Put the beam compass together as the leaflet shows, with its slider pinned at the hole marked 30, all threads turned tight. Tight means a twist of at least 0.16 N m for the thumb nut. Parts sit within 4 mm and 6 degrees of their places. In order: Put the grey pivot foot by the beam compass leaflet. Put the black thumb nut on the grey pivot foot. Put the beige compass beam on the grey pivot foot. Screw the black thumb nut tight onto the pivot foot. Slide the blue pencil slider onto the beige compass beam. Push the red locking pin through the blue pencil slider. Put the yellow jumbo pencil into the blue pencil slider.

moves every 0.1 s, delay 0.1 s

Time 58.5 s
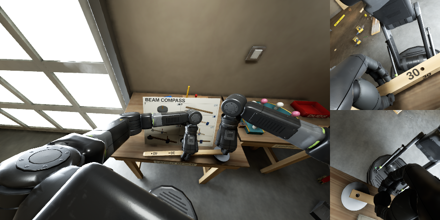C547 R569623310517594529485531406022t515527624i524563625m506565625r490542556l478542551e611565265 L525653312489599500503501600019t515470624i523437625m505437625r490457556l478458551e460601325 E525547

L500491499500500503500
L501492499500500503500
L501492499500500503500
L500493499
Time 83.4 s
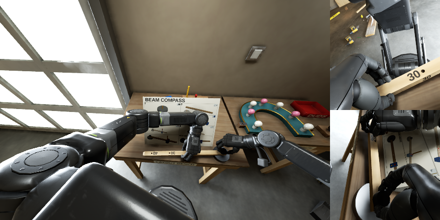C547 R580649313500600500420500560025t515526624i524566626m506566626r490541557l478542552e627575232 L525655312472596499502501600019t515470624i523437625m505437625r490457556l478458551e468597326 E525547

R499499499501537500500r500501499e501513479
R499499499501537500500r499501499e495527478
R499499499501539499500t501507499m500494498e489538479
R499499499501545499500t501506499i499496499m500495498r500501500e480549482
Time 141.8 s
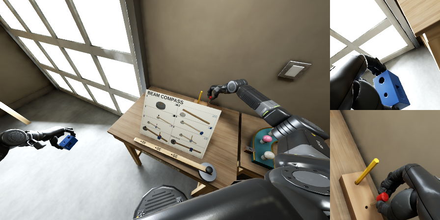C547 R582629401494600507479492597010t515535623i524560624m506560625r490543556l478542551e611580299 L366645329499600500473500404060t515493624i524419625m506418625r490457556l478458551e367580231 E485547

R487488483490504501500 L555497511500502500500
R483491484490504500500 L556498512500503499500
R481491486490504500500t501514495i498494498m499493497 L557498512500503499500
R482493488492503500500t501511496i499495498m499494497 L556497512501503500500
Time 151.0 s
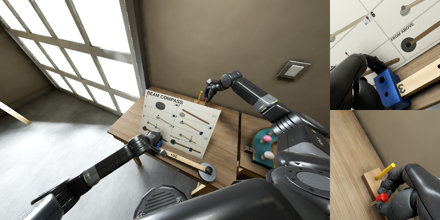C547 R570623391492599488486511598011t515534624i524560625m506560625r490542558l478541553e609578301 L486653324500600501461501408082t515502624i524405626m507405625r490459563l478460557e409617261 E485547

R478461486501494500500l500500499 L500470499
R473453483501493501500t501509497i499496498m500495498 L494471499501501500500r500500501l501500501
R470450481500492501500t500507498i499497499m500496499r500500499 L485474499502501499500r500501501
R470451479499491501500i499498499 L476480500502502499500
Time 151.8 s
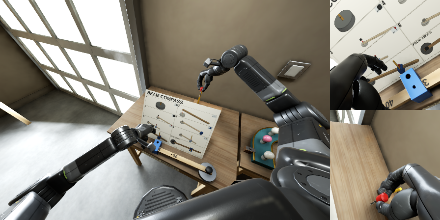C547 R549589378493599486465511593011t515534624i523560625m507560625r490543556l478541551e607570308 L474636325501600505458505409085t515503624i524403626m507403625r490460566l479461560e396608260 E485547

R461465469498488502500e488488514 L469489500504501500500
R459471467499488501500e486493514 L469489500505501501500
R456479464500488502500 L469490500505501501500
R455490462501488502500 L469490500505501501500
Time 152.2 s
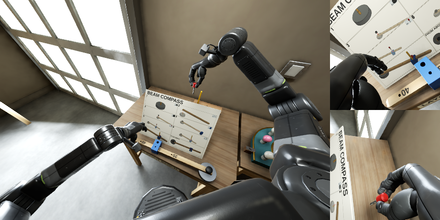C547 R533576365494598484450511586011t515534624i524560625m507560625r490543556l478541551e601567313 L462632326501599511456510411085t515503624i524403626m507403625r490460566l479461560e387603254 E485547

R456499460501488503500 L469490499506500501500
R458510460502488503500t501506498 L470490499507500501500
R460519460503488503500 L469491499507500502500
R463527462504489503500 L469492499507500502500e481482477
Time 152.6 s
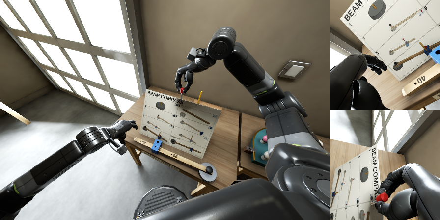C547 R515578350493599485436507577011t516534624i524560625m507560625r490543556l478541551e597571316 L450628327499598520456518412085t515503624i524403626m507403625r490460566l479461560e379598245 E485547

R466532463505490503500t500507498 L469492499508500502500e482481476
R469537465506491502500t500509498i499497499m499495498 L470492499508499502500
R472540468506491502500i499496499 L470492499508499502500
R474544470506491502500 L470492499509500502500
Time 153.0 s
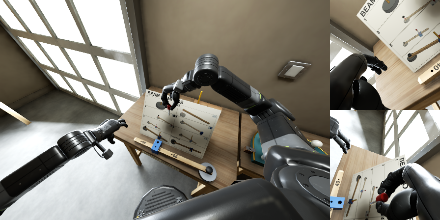C547 R501592336492599492426500567011t516534624i524560625m506560625r490543556l478541551e594580315 L437625327496595530456526414085t515503624i524403626m507403625r490460566l479461560e372591235 E485547

R477547471507492502500 L469492499509500502500
R479549473507492502500t500507498i499497499m500496498 L472494499508500502500
R481550475507491502500t500506498i500498499m500497498 L475494499507500502500
R485551480507490502500t500504499r500500501 L483496499505500501500
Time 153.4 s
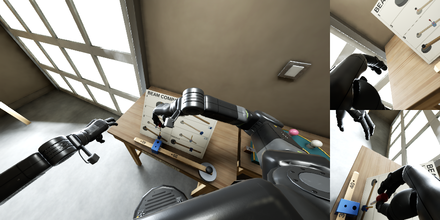C547 R492611325490599500419492558011t516534624i523560625m506559625r490543556l478541551e591593310 L425622328494591541455534418085t515503624i524403626m507403625r490460566l479461560e368584226 E485547

R489553483507489502500m500498499l501500501
R493546489505491501500t500507498m500497499 L499499500
R497535494503494500500t500509498i499497500m500496499
R499520499r499500499
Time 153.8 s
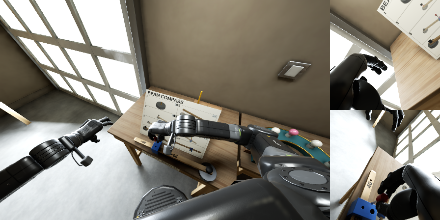C547 R487631320488599506412486545011t516534624i524560625m506560625r490543557l479541552e592601302 L421621328494589544455537419085t515503624i524403626m507403625r490460566l479461560e367582224 E485547

R501509500i499496499m500495498l500500499
Rt500506498i499497499m500496498
Rt500504499m500497499
Rt500503499i500499500r500500502l501499501
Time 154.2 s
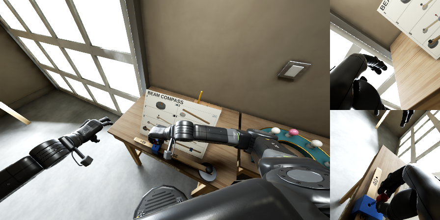C547 R487635319488599507411486544011t515534625i524560625m506560625r490543556l478541551e593602301 L422621328494589544455537419085t515503624i524403626m507403625r490460566l479461560e367582224 E485547

Rt500503499m501498500r500499503l501499503
Rt500502499m501499500r500499504
R501499501i500500499r500499503l500499503
R502499502r500499503l500499503 L502500501
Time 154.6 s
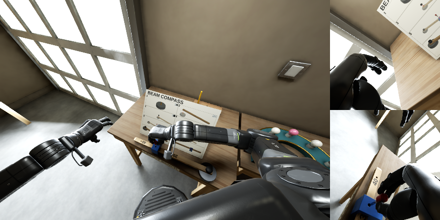C547 R487635320488599507411486544012t515533624i524560625m506560625r490542560l479540554e593602301 L422621328494589544455537419085t515503624i524403626m507403625r490460566l479461560e367583224 E485547

hold
Rt500506499i499498500m500497499
R501500500t500510498i499496500m499495498r500500499l501501499
Rt501511497i499495499r500500497l501501498
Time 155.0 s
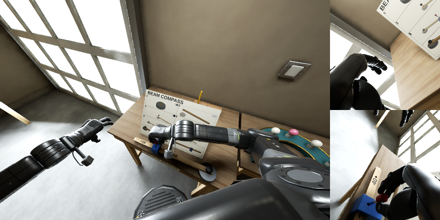C547 R487635320488599507411486544012t515533624i524560625m507560625r490541562l478539556e593602301 L422622328494589544455537419085t515503624i524403626m507403625r490460566l479461560e367583224 E485547

Rt500507498i500497499m500496498
R499502500500500499500t500504498i500498499m500497498r500501497l500500498
R497505500499500497500t500503499m500498499l500501499
R497507500t500503499i499499500r500501500
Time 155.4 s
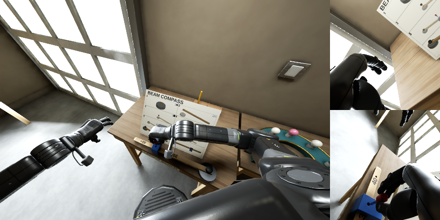C547 R487636320489599507411487544011t515534624i524560625m506560625r490541559l479540554e591602302 L422622328494589544455537419085t515503624i524403626m507403625r490460566l479461560e367583225 E485547

R498507500t500506499i499498500m500497499r500500501l500500501
R500508500t500508498i499497499l501500500
R500508500r500500499l500500499
R501509500t500505499
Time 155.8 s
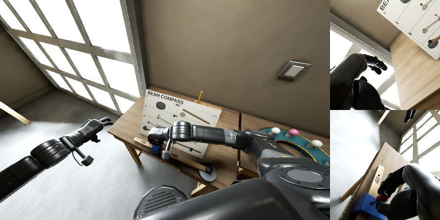C547 R486639320491599506411489544011t515534624i523560625m506560625r490542560l479541554e591603301 L422622328494589544455537419085t515503624i524403626m507403625r490460566l479461560e367583224 E485547

R501510500i500498500
R501511500t500504499l501500501
R501513500m500498499r500500501
R500512499t500503499i500499499r500500502l501499502
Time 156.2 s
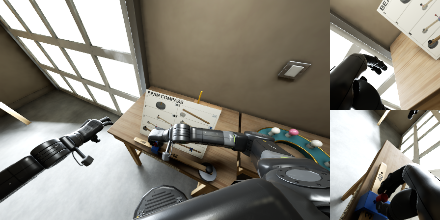C547 R486644320491599506411489544011t515533625i524560626m506560625r490542558l478541553e591605300 L422622328494589544455537419085t515503624i524403626m507403625r490460566l479461560e367583224 E485547

R500510499
R501506500t500502500r500499502l500499502
Rt501503499r500499502
Rt501506498i499498499m500497499r500500501
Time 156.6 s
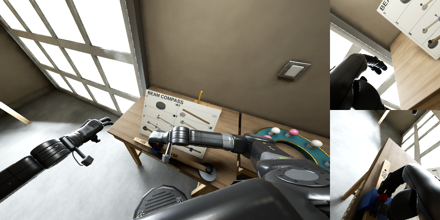C547 R486647320490599506411489544012t515533625i524560625m506560625r490541561l479540555e591606299 L422622328494589544455537419085t515503624i524403626m507403625r490460566l479461560e367583225 E485547

Rr500501499l500500499
Rt501507498i499497499r500501498l500501498
Rt500505499i500498500r500500499l500500499
R500501500t500501500i500499500m500499500r500499501l500500501
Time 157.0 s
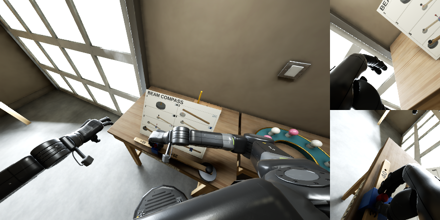C547 R486647320491599506411489544011t516534624i523560625m506560625r490542560l478540555e591606299 L422622328494589544455537419085t515503624i524403626m507403625r490460566l479461560e367583225 E485547

Rt500499500i500501500m500501500
Rt500498500i500502500m500502500
Rt500497500i500503500m500503500
Rt500496500i500503500m500503500
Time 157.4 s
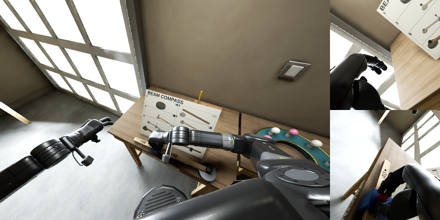C547 R486647320491599506411489544014t515533624i524562625m506562625r490541561l478540556e591606299 L422622328494589544455537419085t515503624i524403626m507403625r490460566l479461560e367583225 E485547

Rt500491500i500506500m500506500r500500502l501500501
Rt500490501l501499502
Rt500490501m500504500r500500502l501499503
Rt500491501r500500502l500500502
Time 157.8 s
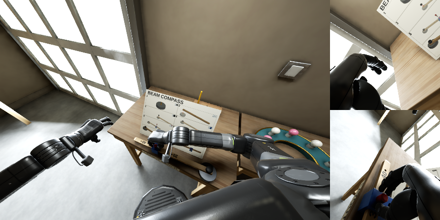C547 R486647320490599506411489544025t515528624i524568625m506568625r490541563l479539557e591606299 L422622328494589544455537419085t515503624i524403626m507403625r490460566l479461560e367583225 E485547

R502498500t500490501i500504500m500504500r500500502l500500502e500496504
R501487500t500498500r500500502
R501474501500501500500t500499500i500504500m500504500
R501460502500503500500t500501500
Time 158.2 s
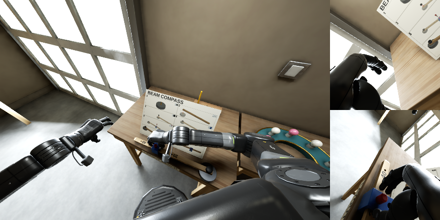C547 R486644320491599506411489544037t515519625i524571625m506572625r490541566l479539560e591604301 L422621328494589544455537419085t515503624i524403626m507403625r490460566l479461560e367583224 E485547

R502451504500505499500
R505445508501508499500
R508444514502509500500
R511446520502510500500
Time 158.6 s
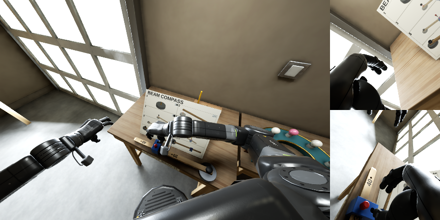C547 R488625323492599508415489552038t515520625i524573625m506573625r490541566l479539560e589598307 L422621328494589544455537419085t515503624i524403626m507403625r490460566l479461560e367583224 E485547

R515448525502509499500
R518451529502509499500
R521455532502508499500
R524460535503508499500e512472508
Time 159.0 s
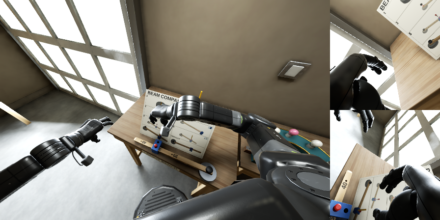C547 R494604333494599512422488562038t515520625i524573625m506573625r490541566l479539560e590588314 L422621328494589544455537419085t515503624i524403626m507403625r490460566l479461560e367583224 E485547

R527464537503507500500
R530468540502508500500
R532474541502507500500
R534478543502507500500
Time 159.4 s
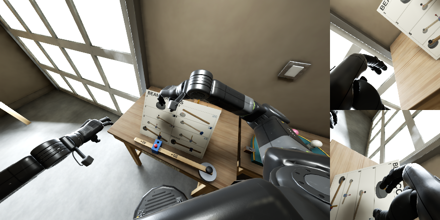C547 R505590349496599515429486569038t515520625i524573625m506573625r490541566l479539560e596579314 L422622328494589544455537419085t515503624i524403626m507403625r490460566l479461560e367583224 E485547

R535483543502507500500
R537488544501507501500
R539493543501507501500
R540498543501507501500
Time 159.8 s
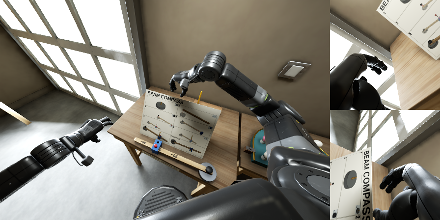C547 R519584367496598517436484575038t515520625i524573625m506573625r490541566l479539560e602575311 L422622328494589544455537419085t515503624i524403626m507403625r490460566l479461560e367583224 E485547

R540502542500507501500
R541506542500508501500
R540510540500508501500
R541515539500507501500
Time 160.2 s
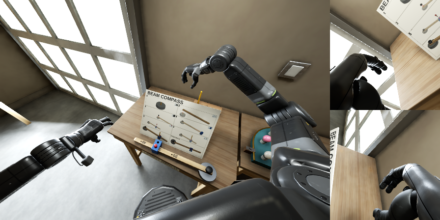C547 R536586384497598517445484582038t515520625i524573625m506573625r490541566l479539560e605574308 L422622328494589544455537419085t515503624i524403626m507403625r490460566l479461560e367583224 E485547

R540518537499507502500
R540522536499508502500
R538526534499508502500
R537531532499509502500
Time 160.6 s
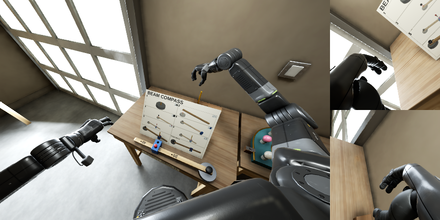C547 R552594399496599516454484587038t515520625i524573625m506573625r490541566l479539560e604576308 L422622328494589544455537419085t515503624i524403626m507403625r490460566l479461560e367583224 E485547

R534534529499509502500
R530538525499510501500
R524538520499510501500e493507503
R514532512500509501500
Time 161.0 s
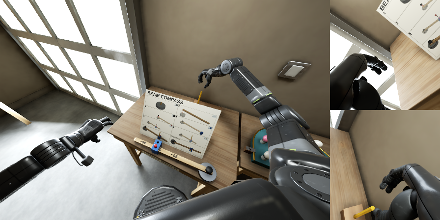C547 R566609411495599514466485593038t515520625i524573625m506573625r490541566l479539560e601579309 L422622328493589544455537419085t515503624i524403626m507403625r490460566l479461560e367583224 E485547

R506521506500507501500
R501509501
hold
hold
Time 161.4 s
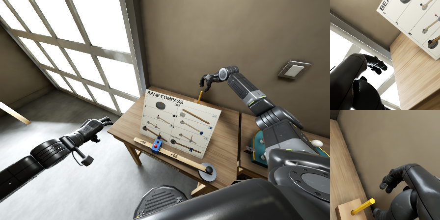C547 R569617413495599514474485595038t515520625i524573625m506573625r490541566l479539560e600581309 L422621328493589544455537419085t515503624i524403626m507403625r490460566l479461560e367583224 E485547

hold
hold
R499499498
hold
hold
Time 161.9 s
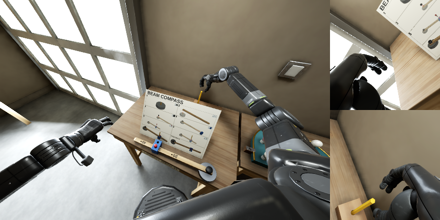C547 R569617413495599514474485595038t515520625i524573625m506573625r490541566l479539560e600581309 L422621328493589544455537419085t515503624i524403626m507403625r490460566l479461560e367583224 E485547

R499498499
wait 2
R498506496502500499500
R497513494503500498500
R497519493503500498500
R498520495503500499500
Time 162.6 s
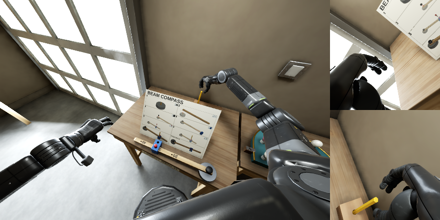C547 R568620412497599516473484595038t515520625i524573625m506573625r490541566l479539560e602583307 L422622328494590544455537419085t515503624i524403626m507403625r490460566l479461560e367583224 E485547

R499522496503500499500
R499520497502500499500t500504500i500498500m500497500
R498519498t500506500i500496500m500495500
R499517500t500506500m500495500
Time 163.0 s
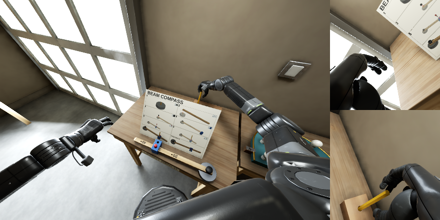C547 R567629411498598519473481594035t515522625i524572625m506572625r490541566l479539560e601586305 L422621328493589544455537419085t515503624i524403626m507403625r490460566l479461560e367583224 E485547

R500516500t500505500i500496500m500495500
R500513500t500504500i500496500m500496500
R500508499i500496500
Rt500505499i500498500m500498499l500500499
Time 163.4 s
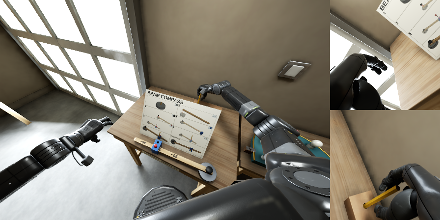C547 R567636411498598519473481594023t515528625i524567625m506566625r490541566l479539560e600589305 L422621328493589544455537419085t515503624i524403626m507403625r490460566l479461560e367583224 E485547

Rt500501500m500499500l501500500
Rt500504499i500499500m500498500
Rt500509498i499496499m500495499r500500498l500500498
Rt500504500i500496500m500496500r500499500l499500500
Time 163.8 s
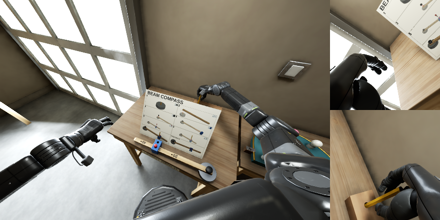C547 R567636411498598519473481594018t515531624i524565625m506564625r490541566l479539560e600589305 L422621328493589544455537419085t515503624i524403626m507403625r490460566l479461560e367583224 E485547

Rm500496500l500500501
Rt499500501i500498501m500497501r500500501l500500501
Rt500502500i500496500m500496500
Rt500503500i500495500m500497500
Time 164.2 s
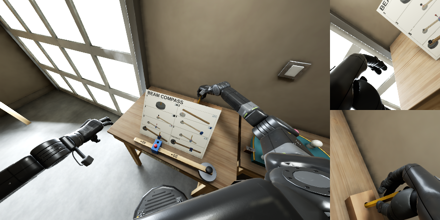C547 R567636411498598519473481594010t515535624i524561625m506559625r490540566l479539560e600589305 L422622328493589544455537419085t515503624i524403626m507403625r490460566l479461560e367583224 E485547

Rt500503499i500498499m500498499
Rt501510497i499497499m500496498r500500498l501500498
Rt501516494i499495498m499492496r500500497
R500498499t501517494i499494498m499491496l501501497
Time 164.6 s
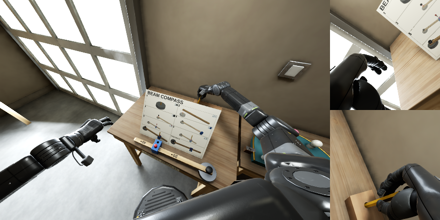C547 R567636411498598519473481594004t516538624i523557624m506558625r490540565l479539559e600589305 L422621328493589544455537419085t515503624i524403626m507403625r490460566l479461560e367583224 E485547

R500493499i499494498m499489495r500500497
R500486498t499513495m500488495r500500497l501500498
R500478498t498512495l500500498
R500474497r500500497l500500498
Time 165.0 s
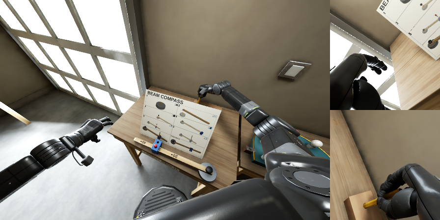C547 R567633411498598519473481594000t518541623i523553623m506558625r490540561l479540556e601587305 L422622328493590544455537419085t515503624i524403626m507403625r490460566l479461560e367583224 E485547

R499474497t497511496i500498499m500490496l500500498
R499479497t497510496m499491496r500501497l500501498
R500488498t496508497i500499500l500501498
Rt496507497i499500500m499492496l500501498
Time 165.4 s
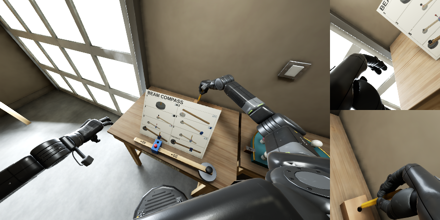C547 R567624410498598519473481594000t517541623i523552623m506558626r491540558l479540553e603585305 L422621328493589544455537419085t515503624i524403626m507403625r490460566l479461560e367583224 E485547

Rt496506498m500491496r499501498
Rm500492496l500501499
Rm500491496r499501499l500501499
R499493499i501500500r500502499
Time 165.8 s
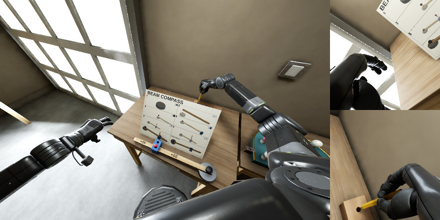C547 R567623410498598519473481594001t516539624i522553623m506558626r490542556l478541551e603584305 L422621328493589544455537419085t515503624i524403626m507403625r490460566l479461560e367583224 E485547

R498484497500498500500
R495469494498495502500
R490456490496493504500t497507497i500501500m500493496
R485447486494492505500t497506498m500493497
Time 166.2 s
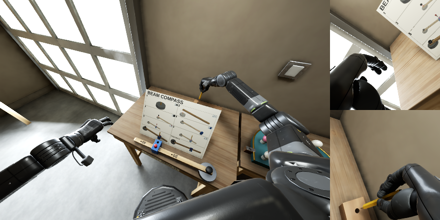C547 R566615409496598517470482594001t516539624i523553623m506558626r490543556l478542551e604581306 L422622328493590544455537419085t515503624i524403626m507403625r490460566l479461560e367583224 E485547

R482446482493492506500
R479447479492492508500t497508497m499492496
R477450478491493508500t498510497i500499500m499491496e498482508
R474452476491493508500
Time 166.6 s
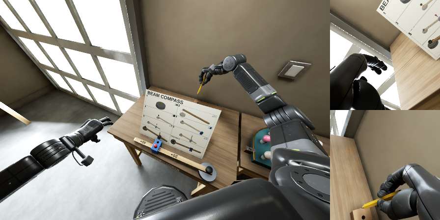C547 R558594402485599507461488591002t515538624i523553623m506558625r490543556l478542551e604574309 L422622328493589544455537419085t515503624i524403626m507403625r490460566l479461560e367583224 E485547

R472454473491492508500
R470458471492492509500t498509497m500492496
R468462468493492509500t498507497i500501500
R466466466495492508500t498506498m500493497
